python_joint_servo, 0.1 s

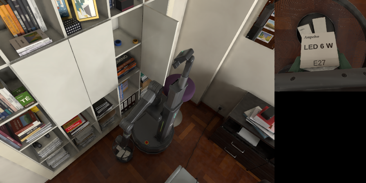R joints -95 117 47 0 17 -1, 85 462 274, 0 -1 -100, 100 10 0, 59. Torso joints 427. Camera -512 827 2237, 43 -43 -79, -69 -72 2
arm.servo_j([-1.657, 2.039, 0.820, 0.001, 0.288, -0.011])
arm.gripper.move(0.059)
torso.move(0.427)

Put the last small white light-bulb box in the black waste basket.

arm.servo_j([-1.657, 2.031, 0.830, 0.002, 0.284, -0.012])
arm.gripper.move(0.055)
torso.move(0.404)
